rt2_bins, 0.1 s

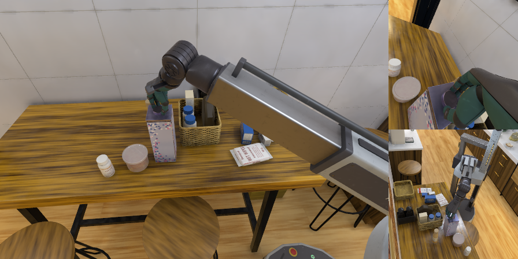R 843 169 1218, -1 -1 -100, 99 -14 0, 31, tips 15 26 121, 21 73 123, 4 70 122, -12 67 120, -28 69 108. Camera 411 494 1626, 47 -55 -69, -76 -65 0

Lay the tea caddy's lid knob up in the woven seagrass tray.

0 128 128 135 128 128 128 211 128 128 128 128 128 128 128 128 128 128 128 128 128 128 128
